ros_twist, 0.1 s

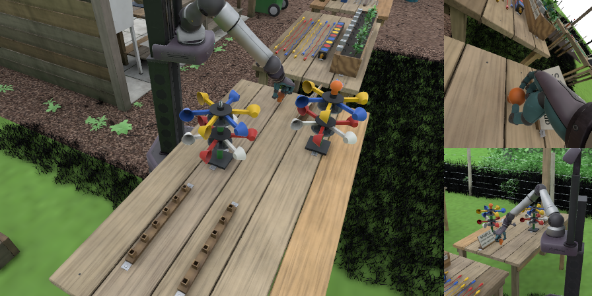R 542 -112 55, 0 0 -100, 63 78 0, 22, tips 17 21 107, 17 73 107, 6 44 65, -10 40 59, -21 40 53. Base. Camera 530 -1405 827, -15 73 -66, 97 23 2

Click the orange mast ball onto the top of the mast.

twist: {linear: {x: -0.063, y: -0.181, z: 0.150}, angular: {x: -0.01, y: -0.02, z: -0.10}}
gripper: {position: 0.008}
thumb: {thumb_x: 0.000, thumb_y: 0.000, thumb_z: 0.000}
index: {index_x: 0.000, index_y: 0.000, index_z: 0.000}
middle: {middle_x: 0.000, middle_y: 0.010, middle_z: -0.018}
ring: {ring_x: 0.000, ring_y: 0.000, ring_z: 0.000}
little: {little_x: -0.001, little_y: 0.003, little_z: -0.013}
cmd_vel: {linear: {x: 0.000, y: 0.000}, angular: {z: 0.00}}
